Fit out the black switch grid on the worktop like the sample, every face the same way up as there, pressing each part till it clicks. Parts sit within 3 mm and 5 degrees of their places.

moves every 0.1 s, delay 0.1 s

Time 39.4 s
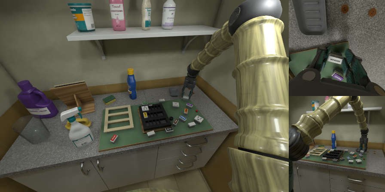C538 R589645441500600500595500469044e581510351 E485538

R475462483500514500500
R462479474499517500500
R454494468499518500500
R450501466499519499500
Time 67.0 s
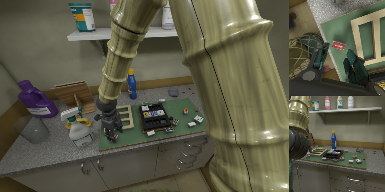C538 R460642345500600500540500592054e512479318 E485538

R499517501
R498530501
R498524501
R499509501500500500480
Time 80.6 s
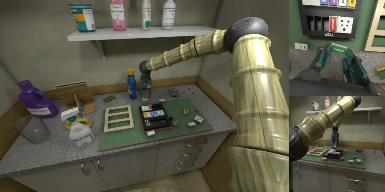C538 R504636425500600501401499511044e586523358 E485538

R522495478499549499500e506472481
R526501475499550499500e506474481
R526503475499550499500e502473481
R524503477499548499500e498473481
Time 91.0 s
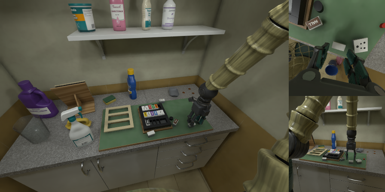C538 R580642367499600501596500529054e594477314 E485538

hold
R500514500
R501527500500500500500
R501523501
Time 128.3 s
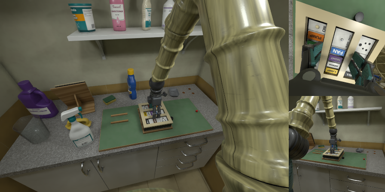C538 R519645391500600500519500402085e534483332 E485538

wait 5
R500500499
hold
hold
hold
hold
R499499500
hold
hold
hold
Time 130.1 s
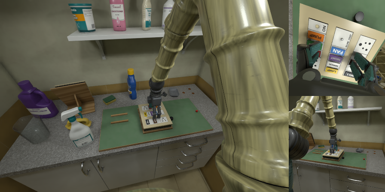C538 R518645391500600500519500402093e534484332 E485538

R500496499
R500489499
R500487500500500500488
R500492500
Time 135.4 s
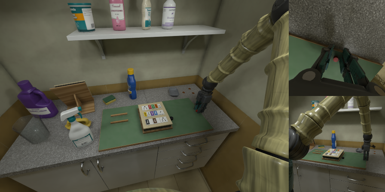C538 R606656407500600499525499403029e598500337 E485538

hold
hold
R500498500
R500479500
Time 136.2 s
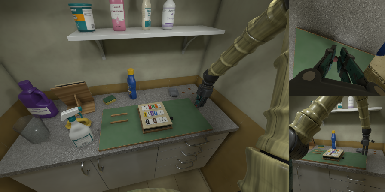C538 R600640408500600501525501403015e595492332 E485538

R440495503499501500500e461491507
R437501502500502500500e458495509
R436500501e458496508
R435500501500501500500e459498507
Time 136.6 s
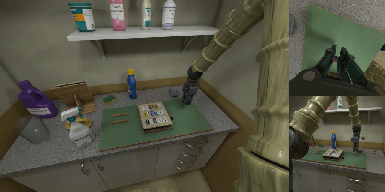C538 R575638409500600500522500403015e578487333 E485538

R436500502500501500500
R437500502500502501500
R439500502
R448501502500501501500
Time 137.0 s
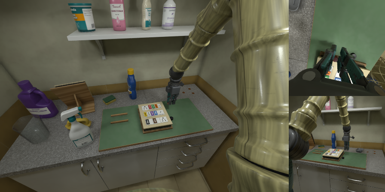C538 R547638410500600500520500402015e559486336 E485538

R462503501
R480503500
R494501500
hold
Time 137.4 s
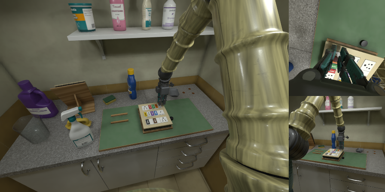C538 R533639411500600500520500402015e547487337 E485538

hold
hold
hold
hold
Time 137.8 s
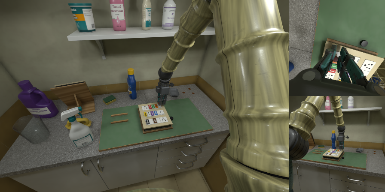C538 R533639411500600500520500402015e547487337 E485538

R501499499
hold
hold
hold
R500504500
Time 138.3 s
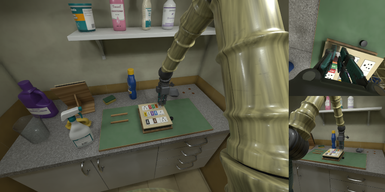C538 R533639411500600500520500402015e547487337 E485538

R501508500e502505505
R501508500e502505505
R500506500e500503503
R500504499e499502503
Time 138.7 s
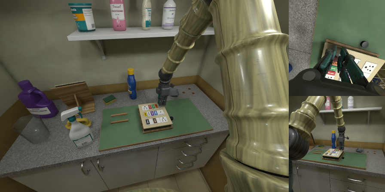C538 R534642411500600500520500402015e548488339 E485538

R500504499e499502503
Re500502502
hold
hold
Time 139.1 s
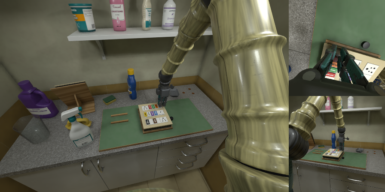C538 R534644411500600500520500402015e548489340 E485538

hold
R499503500
R500506500
R500511500
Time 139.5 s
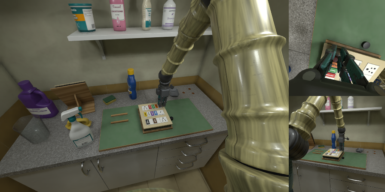C538 R534644411499600500520500402015e548490340 E485538

R500516500500501499500
R500517500
hold
hold
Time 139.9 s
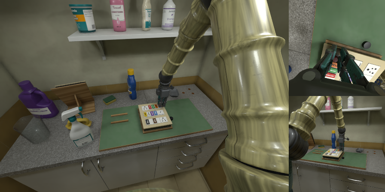C538 R534645412498600501519501402015e549491342 E485538

R500508500
R500501500500500498514
R500499500
hold
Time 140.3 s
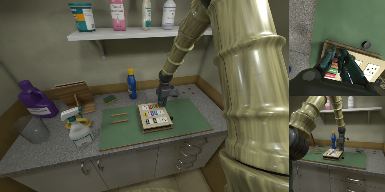C538 R534644411499600500519500402025e548490340 E485538

hold
R501498498500500500511
R506488493e509490491
R513479485500499500500e515482482
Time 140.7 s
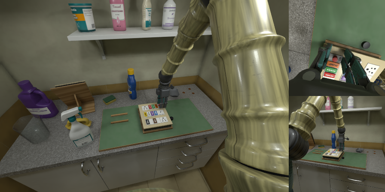C538 R534644410500600500519500402040e547489339 E485538

R523483473500498500500e519480480
R531494464500497500500e523483481
R534503463500497500500e524487484
R532507466499498500500e522492488
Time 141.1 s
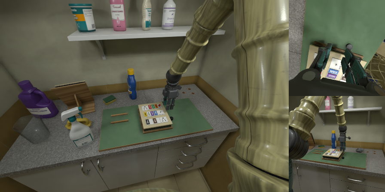C538 R545638398500600501522501403040e555482332 E485538

R522514476499498500500e514500499
R510521487e505508510
R503516496e499508510
Re498503504
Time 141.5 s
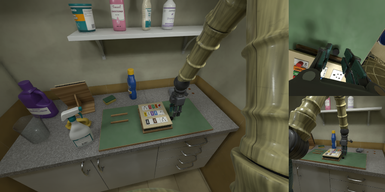C538 R553645389499600500525500403040e562481331 E485538

hold
hold
hold
hold
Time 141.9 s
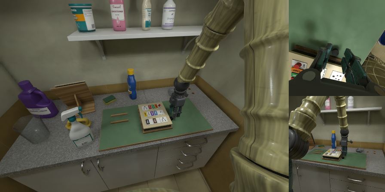C538 R553645389500600500525500403040e562482332 E485538

R500501500
R499500500
hold
hold
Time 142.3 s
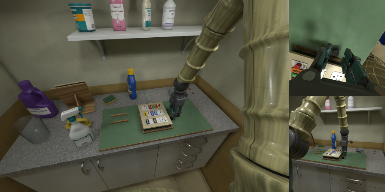C538 R553645389500600500525500403040e561482332 E485538

hold
R500519500
R500534501
R501528501
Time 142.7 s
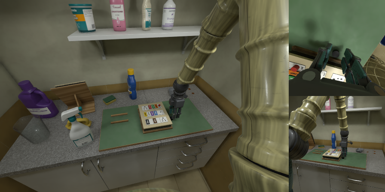C538 R553651389500600500525500403040e561484334 E485538

R501510501500500500476
hold
R499498498
hold
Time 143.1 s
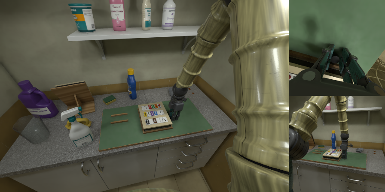C538 R553655390500600500525500403025e560489339 E485538

R500498501
R500484500e503489489
R498467499e504480478
R491459501e499476473
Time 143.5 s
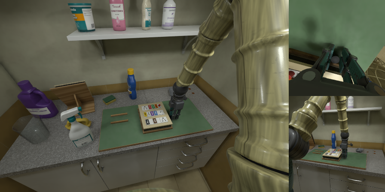C538 R553651389499600500525500403025e561487336 E485538

R483461503500499499500e492479476
R470476507
R460492510
R461502510
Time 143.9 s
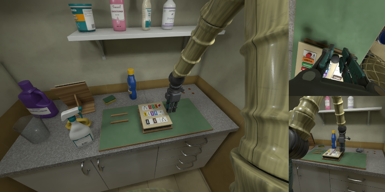C538 R544637392500600500525500403025e557478328 E485538

R470504507
R485503503
hold
hold
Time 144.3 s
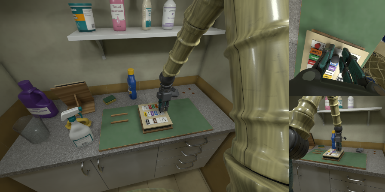C538 R533639394501600500525500403025e547480330 E485538

hold
hold
R500499499
hold
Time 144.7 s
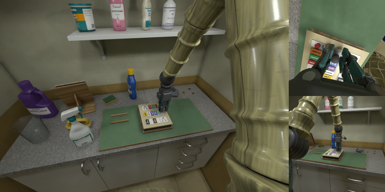C538 R533639394500600500525500403025e548480330 E485538

hold
hold
R500502500
R501505500
R501506500
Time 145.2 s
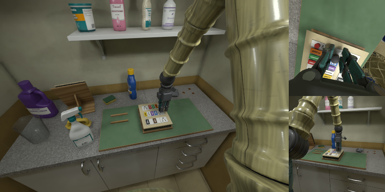C538 R534639394500600500525500403025e548480330 E485538

R500505500
R500505499
R500505499
hold
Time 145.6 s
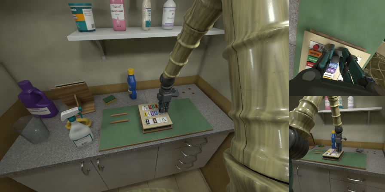C538 R534641394500600500526500403025e548482332 E485538

hold
hold
R499504500
R500508500
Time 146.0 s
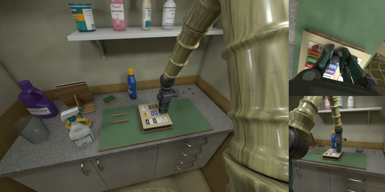C538 R534642394500600500525500403025e548482332 E485538

R500512500
R500516500
R500517500
hold
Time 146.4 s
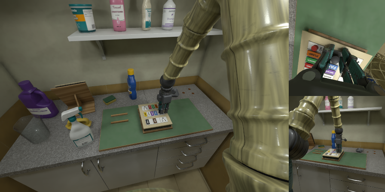C538 R534644395499600500526501403025e549484335 E485538

hold
hold
R500507499
R500501499500500498514
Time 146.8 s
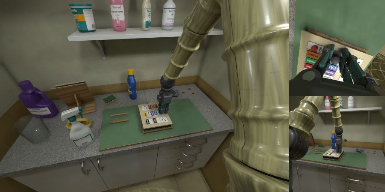C538 R534644395498600500526500403025e549484335 E485538

R500499499
hold
hold
R500496500500500500540
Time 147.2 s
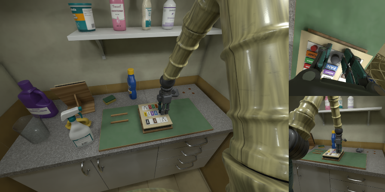C538 R534644394500600500526500403039e548483333 E485538

R500480500500500500540e506489488
R500462498500500500540e509478475
R502451490500500500520e509472464
R504449483e510470458
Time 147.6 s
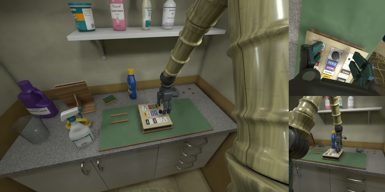C538 R534636394500600500526500403092e549478327 E485538

R505452479e510471456
R505458478e510475459
R503475486
R501492495
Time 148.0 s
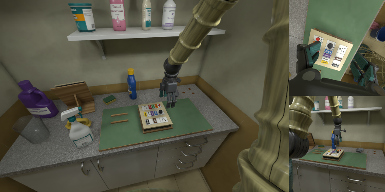C538 R536615386500600500526501403095e554466309 E485538

hold
hold
hold
hold
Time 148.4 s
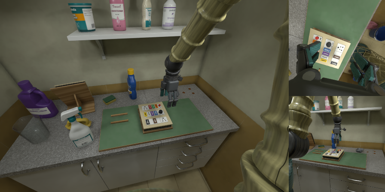C538 R537613384500600500526500403095e554465306 E485538

R499499499
hold
R500499499
hold
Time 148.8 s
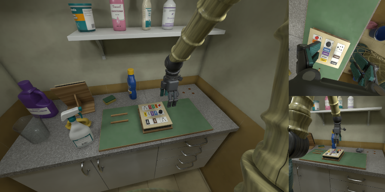C538 R536613384500600500526500403095e554465307 E485538

hold
hold
hold
hold
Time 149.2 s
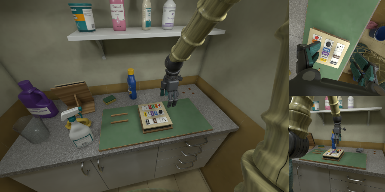C538 R536613384500600500526500403095e554465306 E485538

hold
hold
hold
hold
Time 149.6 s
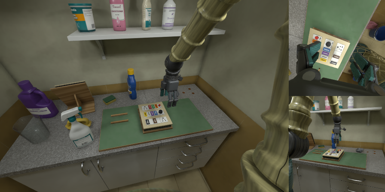C538 R536613384500600500526500403095e554465306 E485538

hold
hold
hold
hold
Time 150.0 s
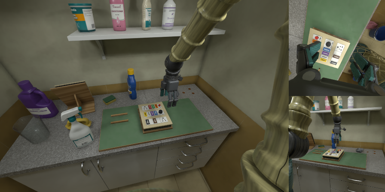C538 R536613384500600500526500403095e554465306 E485538

done
